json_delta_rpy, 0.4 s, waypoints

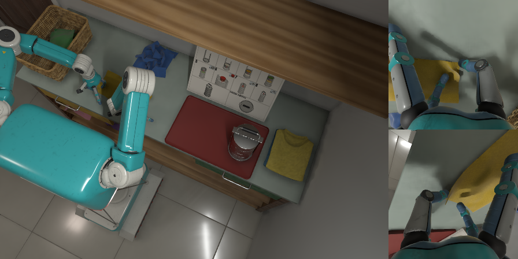R 365 -86 23, 35 -5 -94, 93 -12 35, 24, tips 0 -19 123, 96 0 109, 0 19 123, -96 0 109. L 402 158 18, -1 0 -100, -64 77 0, 30, tips 0 22 123, 96 0 108, 0 -22 123, -96 0 108. Base. Camera -44 -583 1330, 31 14 -94, 40 -92 0

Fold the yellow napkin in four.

{"right": {"position": {"x": -14.7, "y": 1.8, "z": 2.4}, "thumb": {"thumb_x": 0.0, "thumb_y": 0.1, "thumb_z": 0.1}, "index": {"index_x": -0.3, "index_y": 0.0, "index_z": 0.2}, "middle": {"middle_x": 0.0, "middle_y": 0.3, "middle_z": -0.2}, "ring": {"ring_x": -0.3, "ring_y": 0.0, "ring_z": -0.3}}, "left": {"position": {"x": 0.6, "y": 0.6, "z": 24.7}, "rotation": {"roll": 0.0, "pitch": 0.0, "yaw": 0.5}, "grip": 0.06, "thumb": {"thumb_x": 0.0, "thumb_y": -13.7, "thumb_z": -6.0}, "index": {"index_x": -2.2, "index_y": 0.0, "index_z": 1.2}, "middle": {"middle_x": 0.0, "middle_y": 19.5, "middle_z": -9.2}, "ring": {"ring_x": 3.1, "ring_y": 0.0, "ring_z": 3.2}}}
